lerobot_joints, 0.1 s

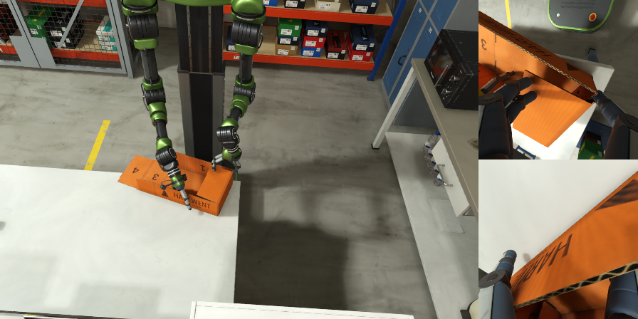R joints -17 -3 84 31 -30 145, 516 -37 838, 20 19 -96, -81 -53 -27, 126, tips 0 -75 145, 12 78 145, -12 74 146. L joints -12 -14 115 -21 -102 -77, 386 150 923, 10 -34 -93, -4 94 -35, 89, tips 0 61 144, 12 -49 147, -12 -41 147. Torso joints 758. Base. Camera 1489 193 2354, -63 2 -77, -4 100 5
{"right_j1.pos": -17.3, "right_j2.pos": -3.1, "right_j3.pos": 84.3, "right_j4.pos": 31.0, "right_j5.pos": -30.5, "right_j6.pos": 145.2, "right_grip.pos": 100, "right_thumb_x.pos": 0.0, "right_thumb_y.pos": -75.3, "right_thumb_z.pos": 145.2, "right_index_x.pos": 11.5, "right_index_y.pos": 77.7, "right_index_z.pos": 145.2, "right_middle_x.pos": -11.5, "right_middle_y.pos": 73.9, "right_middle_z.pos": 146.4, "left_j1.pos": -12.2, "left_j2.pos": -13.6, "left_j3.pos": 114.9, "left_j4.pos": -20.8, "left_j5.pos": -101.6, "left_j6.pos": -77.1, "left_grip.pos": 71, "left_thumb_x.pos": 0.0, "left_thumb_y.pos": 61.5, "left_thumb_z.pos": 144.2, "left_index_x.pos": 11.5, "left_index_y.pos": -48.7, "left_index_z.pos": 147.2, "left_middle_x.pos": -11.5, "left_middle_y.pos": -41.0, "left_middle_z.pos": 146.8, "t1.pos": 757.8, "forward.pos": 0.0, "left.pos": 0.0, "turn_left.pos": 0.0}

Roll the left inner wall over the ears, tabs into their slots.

{"right_j1.pos": -18.9, "right_j2.pos": -4.5, "right_j3.pos": 83.4, "right_j4.pos": 32.8, "right_j5.pos": -26.9, "right_j6.pos": 140.9, "right_grip.pos": 94, "right_thumb_x.pos": 0.0, "right_thumb_y.pos": -72.0, "right_thumb_z.pos": 146.7, "right_index_x.pos": 11.5, "right_index_y.pos": 69.3, "right_index_z.pos": 148.1, "right_middle_x.pos": -11.5, "right_middle_y.pos": 73.7, "right_middle_z.pos": 146.4, "left_j1.pos": -12.0, "left_j2.pos": -12.2, "left_j3.pos": 114.3, "left_j4.pos": -21.2, "left_j5.pos": -99.9, "left_j6.pos": -80.5, "left_grip.pos": 57, "left_thumb_x.pos": 0.0, "left_thumb_y.pos": 37.0, "left_thumb_z.pos": 145.1, "left_index_x.pos": 11.5, "left_index_y.pos": -41.7, "left_index_z.pos": 147.2, "left_middle_x.pos": -11.5, "left_middle_y.pos": -38.0, "left_middle_z.pos": 146.8, "t1.pos": 757.3, "forward.pos": 0.0, "left.pos": -0.2, "turn_left.pos": 0.0}
